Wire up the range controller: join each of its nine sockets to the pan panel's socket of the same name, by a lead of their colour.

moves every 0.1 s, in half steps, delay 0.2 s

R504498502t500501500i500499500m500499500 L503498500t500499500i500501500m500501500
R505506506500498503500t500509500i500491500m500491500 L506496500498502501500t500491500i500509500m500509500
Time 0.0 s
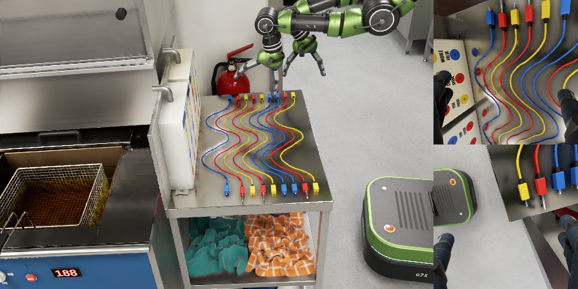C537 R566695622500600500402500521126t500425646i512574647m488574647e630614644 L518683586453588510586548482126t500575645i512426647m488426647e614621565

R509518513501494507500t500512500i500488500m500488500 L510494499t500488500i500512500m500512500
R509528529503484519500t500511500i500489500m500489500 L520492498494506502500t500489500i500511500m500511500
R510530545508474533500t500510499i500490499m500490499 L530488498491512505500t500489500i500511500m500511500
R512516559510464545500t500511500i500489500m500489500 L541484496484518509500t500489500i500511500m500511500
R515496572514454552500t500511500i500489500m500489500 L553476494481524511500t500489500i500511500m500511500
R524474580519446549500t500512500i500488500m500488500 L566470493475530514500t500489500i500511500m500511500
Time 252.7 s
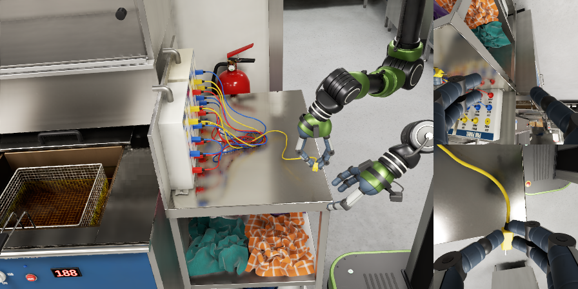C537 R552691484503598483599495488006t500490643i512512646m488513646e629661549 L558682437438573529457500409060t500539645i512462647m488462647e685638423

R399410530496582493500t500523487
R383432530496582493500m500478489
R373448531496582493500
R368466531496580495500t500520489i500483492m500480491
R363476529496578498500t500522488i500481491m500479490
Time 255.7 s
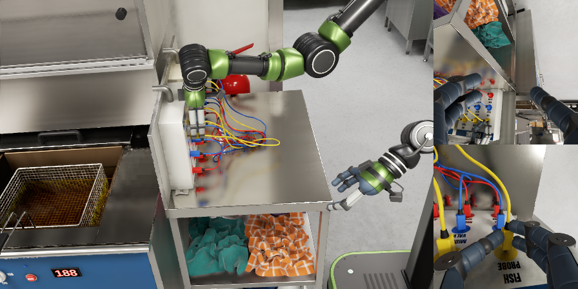C537 R470672499495598483516484403006t500490643i512512646m488514647e556628520 L558682437438573529457500410060t500539645i512462647m488462647e685637423

Rt500523487i500480490m500477489
R487500501
R498500501
R503500500
R503500500500500500500
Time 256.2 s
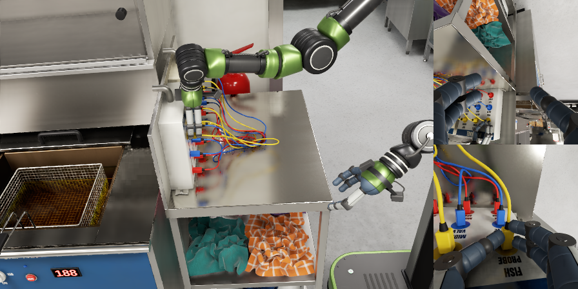C537 R468671499495598482516483403005t500491643i512512646m488514647e554625520 L558682437438573529457500410060t500539645i512462647m488462647e685638423

hold
hold
hold
R503500500
R506500500
hold
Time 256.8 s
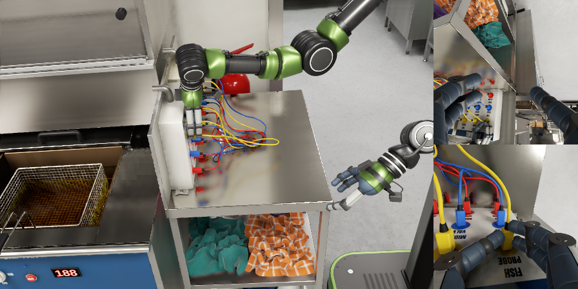C537 R468671499495598482516483403005t500491643i512512645m488514647e555626520 L558682437438573529457500409060t500539645i512462647m488462647e685638423

Rt500520489i500482492m500479490
hold
Rt500523487i500480491m500477489
R506498500
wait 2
R503498500
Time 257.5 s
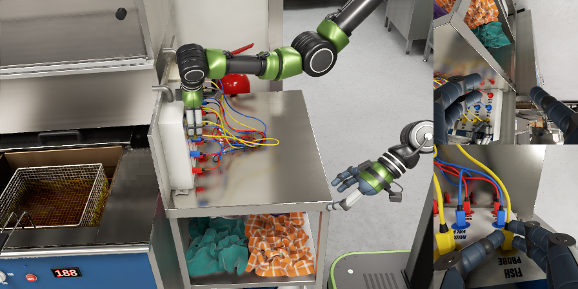C537 R468671499495598482516484403005t500491643i512512645m488514647e555627520 L557682437438573529457500410060t500539645i512462647m488462647e685637423

hold
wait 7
Rt500517491i500485493m500482492
Rt500498499i500503499m500500498
Rt500477503i500521501m500519500
Rt500471503i500525501m500524500
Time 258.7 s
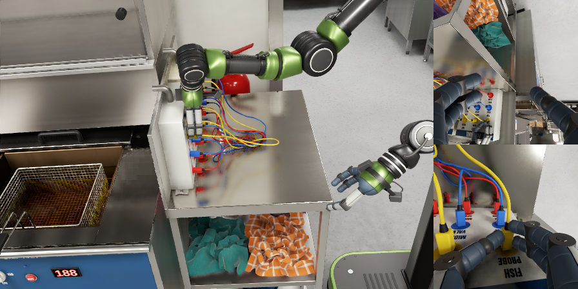C537 R468671499495598483516484403007t500490643i512512645m488514647e555627520 L558682437438573529457500410060t500539645i512462647m488462647e685637423

Rt500473502i500524501m500523500
Rt500487500i500512500m500512500
Rt500496500m500504500
Ri500501500
R508486503
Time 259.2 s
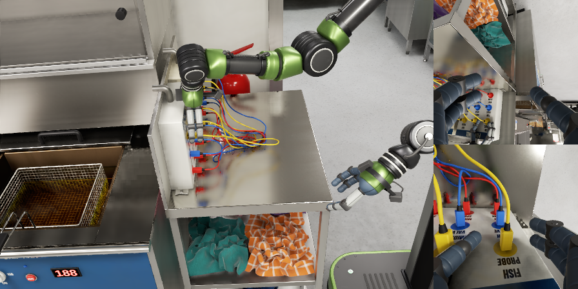C537 R469671499495598483516484403061t500460646i512538646m488538647e555627520 L558682437438573529457500409060t500539645i512462647m488462647e685637423

R518466503
R539450505501504510500
R566442511503508524500
R591442519505510539500
R616450529506514553500
R638458539507516563500
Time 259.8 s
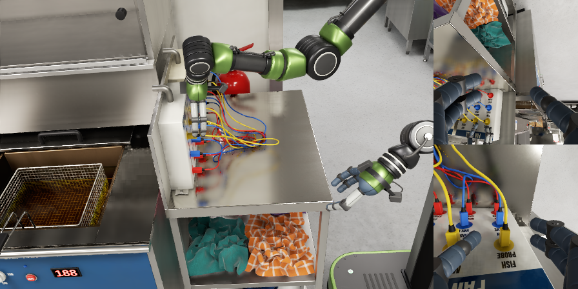C537 R473665499490598483515485402061t500460646i512538646m488538647e560631520 L557682437438573529457500410060t500539645i512462647m488462647e685637423

R656468547507518571500
R665472552508520576500
R668476555508520576500
R666480556508520576500
R644482552506516561500
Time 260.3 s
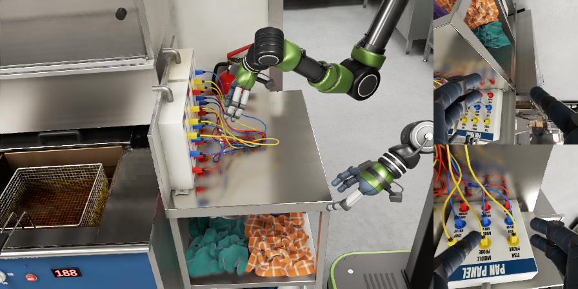C537 R498657506449585491509495401061t500460646i512538646m488538647e593654528 L558682437438573529457500410060t500539645i512462647m488462647e685637423

R612484543503510540500
R570486529
R534494515501502507500
hold
hold
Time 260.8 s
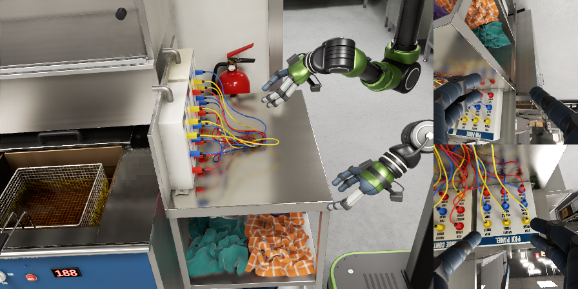C537 R524653516420561500500500400061t500460646i512538646m488538647e626661546 L558682438438573529457500410060t500539645i512462647m488462647e685638423

hold
hold
hold
R486504496499496496500t500502500i500498500m500498500
R465508488498492491500t500510500i500490500m500490500
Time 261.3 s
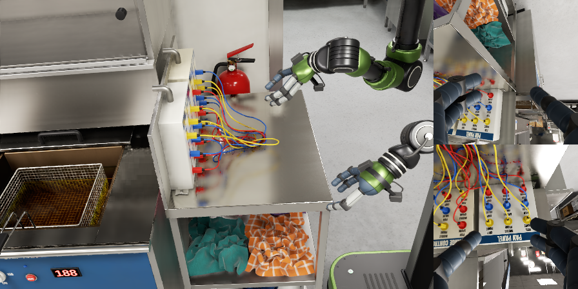C537 R526653516420560501499500400061t500460646i512538646m488538647e628661547 L558682437438573529457500410060t500539645i512462647m488462647e685638423

R429518474494482481500t500512500i500488500m500488500
R398528462492474473500t500512500i500488500m500488500
R371540453491468465500t500504499i500497500m500497500
R357548449490464461500t500514496i500490498m500490498
R359558448488464462500t500504499i500498499m500497499
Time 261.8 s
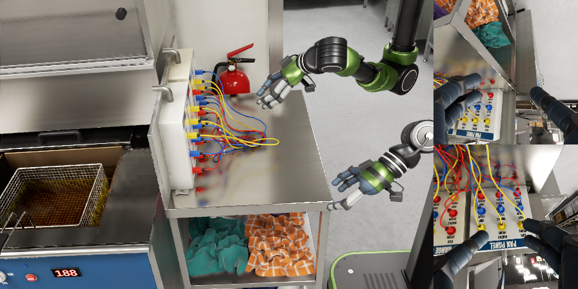C537 R517656513425566493507498400039t500471646i512528646m488527647e621661541 L558682437438573529457500409060t500539645i512462647m488462647e685637423

R370562452488466465500t500513496i500490497m500489497
R402558461492476475500t500496502i500501501m500501501
R432550471495486486500
R453554477
R460562476
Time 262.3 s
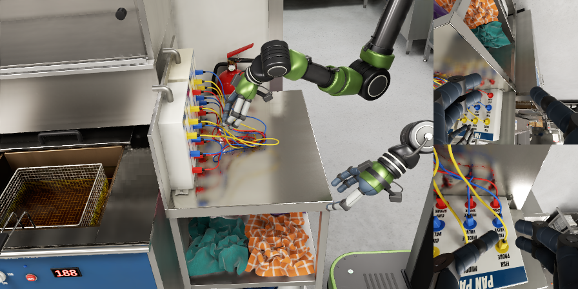C537 R491667502448581474527487405019t500483643i512519645m488519645e596656532 L557682437438573529457500409060t500539645i512462647m488462647e685637423

R460568476
R463564476
R467556481
R473544484
R479532489
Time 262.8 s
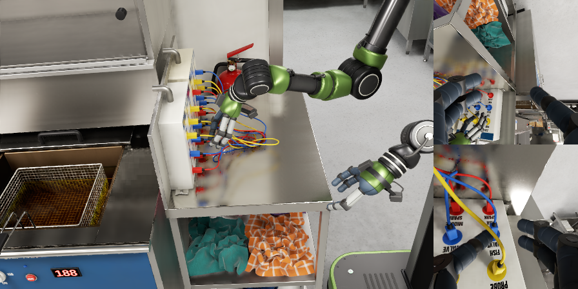C537 R480681497451582472529485406030t500476646i512523646m488522647e590653529 L558682437438573529457500409060t500539645i512462647m488462647e685638423

R486520493
hold
hold
R501500502
hold
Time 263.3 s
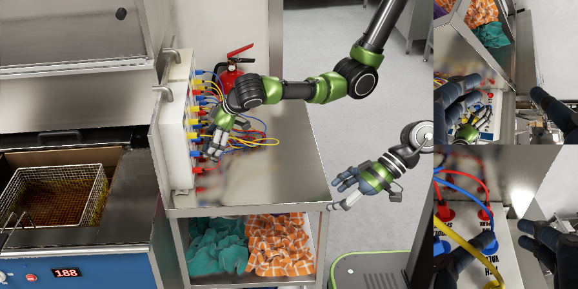C537 R477686495451582472529485406030t500476646i512523646m488522647e588652528 L558682437438573529457500409060t500539645i512462647m488462647e685637423

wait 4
R504496502
hold
hold
hold
R496500501
R490500501
R487498501
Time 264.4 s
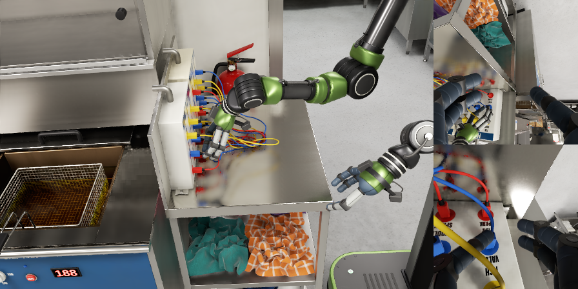C537 R477686495450582472529485406030t500476646i512523646m488522647e588652528 L558682437438573529457500410060t500539645i512462647m488462647e685638423

R487498501
R486498502
R482498500
hold
Rt500497501
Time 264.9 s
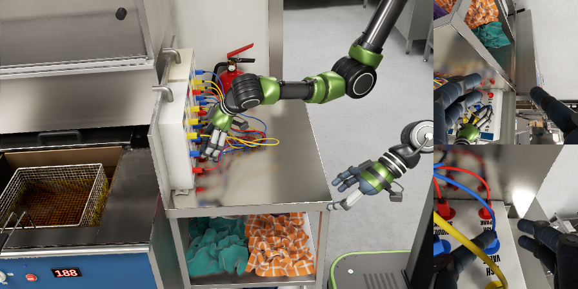C537 R475687495451582472529485405028t500478645i512523646m488522647e586651527 L558682437438573529457500410060t500539645i512462647m488462647e685638423

Rt500495501
Rt500495502
Rt500494502
Rt500493502
Rt500493502
Rt500493502
Rt500492502
Rt500492503
R495500497t500491503
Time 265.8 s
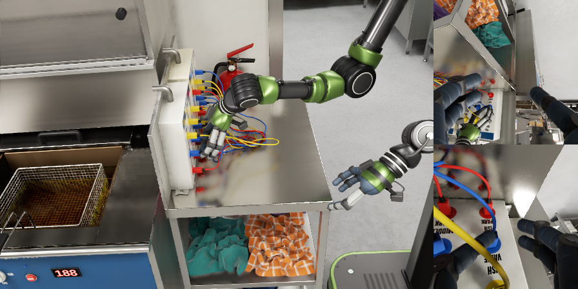C537 R475686495451583472528485405028t500478644i512523646m488522647e585651527 L558682437438573529457500409060t500539645i512462647m488462647e685638423

R506500498
R517496501
R524488506t500492502
R535472512t500499500
R541452517t500504498
R547436523t500506498
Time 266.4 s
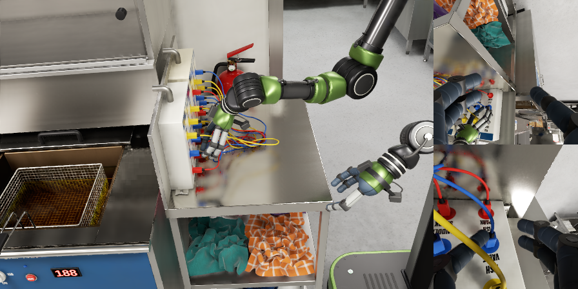C537 R477685495450582472529485405036t500470647i512523646m488522647e587652528 L557682437438573529457500409060t500539645i512462647m488462647e685638423

R549428526
R543430528
R535444528
R528452544499502498500
R525456574496504498500
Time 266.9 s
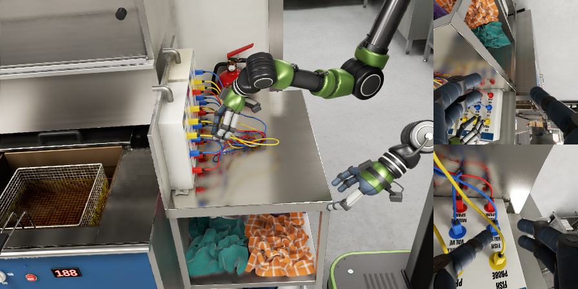C537 R486672500450582472529485406030t500475645i512523646m488522647e593655531 L558682437438573529457500410060t500539645i512462647m488462647e685638423

R520462610495508497500
R513472643493512498500
R501492653493512495500
R489514648493512495500
R480528616495510497500
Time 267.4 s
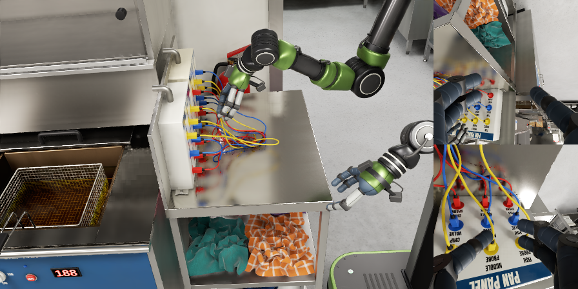C537 R489666518450582471525482405030t500475645i512523646m488522647e595656535 L558682437438573529457500410060t500539645i512462647m488462647e685638423

R477536574
R474542531
R467554499
R464560483
R465562478
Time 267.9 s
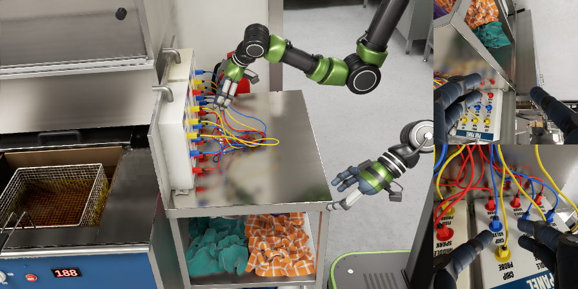C537 R485672536450582471520478404030t500475645i512523646m488522647e595657541 L558682438438573529457500409060t500539645i512462647m488462647e685637423

R469556479
R473546484
R477534489
R484524490
R490514495
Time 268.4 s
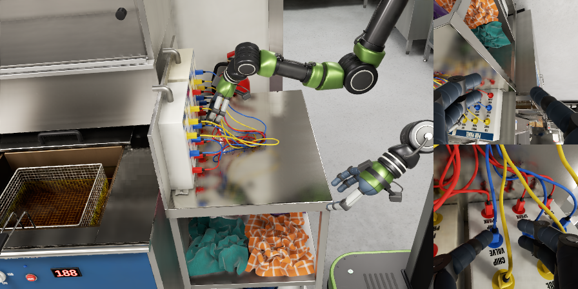C537 R478683533450582471519479404030t500475645i512523646m488522647e593656540 L558682437438573529457500409060t500539645i512462647m488462647e685638423

R497506497
hold
hold
R497498500
R493498498
R489498499
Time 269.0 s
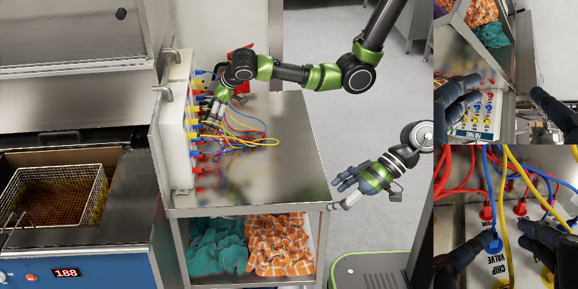C537 R476686532450582471519479404030t500475645i512523646m488522647e591655540 L558682437438573529457500410060t500539645i512462647m488462647e685638423

R489498499
R487498501
R487498501
hold
hold
